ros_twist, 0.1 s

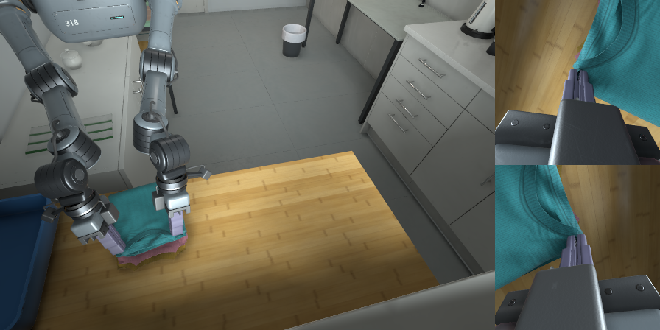R 756 -61 976, 37 16 -92, 93 -16 34, 2. L 756 80 976, 37 -17 -91, -92 -17 -34, 2. Base. Camera 1095 124 1600, -59 24 -77, 35 94 3

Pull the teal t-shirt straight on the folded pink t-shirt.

right_twist: {linear: {x: 0.004, y: -0.002, z: -0.009}, angular: {x: 0.00, y: 0.00, z: 0.00}}
right_gripper: {position: 0.004}
left_twist: {linear: {x: 0.001, y: 0.000, z: -0.018}, angular: {x: 0.00, y: 0.00, z: 0.00}}
left_gripper: {position: 0.001}
cmd_vel: {linear: {x: 0.000, y: 0.000}, angular: {z: 0.00}}
